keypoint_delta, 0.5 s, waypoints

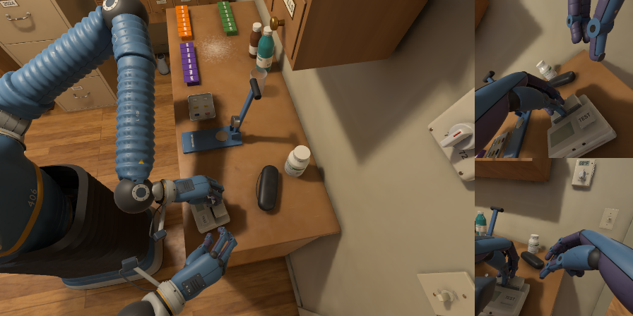R -48 611 103, 21 68 70, 88 -44 17, 21, tips 15 23 145, 23 60 143, 6 59 142, -8 31 70. L -69 693 215, 31 95 4, -87 30 -39, 6, tips 15 -31 144, 24 -52 143, 6 -52 142, -10 -46 137. Camera 765, 1 88 47, 100 -1 0

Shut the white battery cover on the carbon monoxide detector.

R500500500496502499504498500t500500500i500500500m500500501r500500500 L491506495519494510509495505t501490499i498505498m500504498
